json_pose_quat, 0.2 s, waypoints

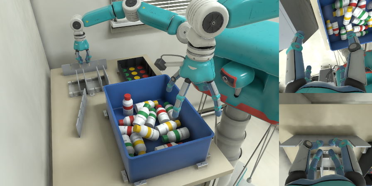R 280 -787 78, 1 1 -100, -27 96 1, 24, tips 0 -17 123, 20 0 123, 0 20 123, -20 0 123. L 462 -5 327, 0 0 -100, 0 -100 0, 126, tips 0 73 123, 73 0 123, 0 -73 123, -73 0 123. Base. Camera 886 207 693, -58 -55 -60, -68 73 -1
{"right": {"position": [0.280, -0.787, 0.078], "rotation": [0.004, -0.137, 0.991, 0.004], "gripper": 0.024, "thumb": [0.000, -0.017, 0.123], "index": [0.020, 0.000, 0.123], "middle": [0.000, 0.020, 0.123], "ring": [-0.020, 0.000, 0.123]}, "left": {"position": [0.462, -0.005, 0.327], "rotation": [0.000, 1.000, 0.000, 0.000], "gripper": 0.126, "thumb": [0.000, 0.073, 0.123], "index": [0.073, 0.000, 0.123], "middle": [0.000, -0.073, 0.123], "ring": [-0.073, 0.000, 0.123]}, "base": [0.000, 0.000, 0.000]}

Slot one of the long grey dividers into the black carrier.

{"right": {"position": [0.279, -0.787, 0.070], "rotation": [0.004, -0.137, 0.991, 0.003], "gripper": 0.015, "thumb": [0.000, -0.012, 0.123], "index": [0.015, 0.000, 0.123], "middle": [0.000, 0.015, 0.123], "ring": [-0.015, 0.000, 0.123]}}
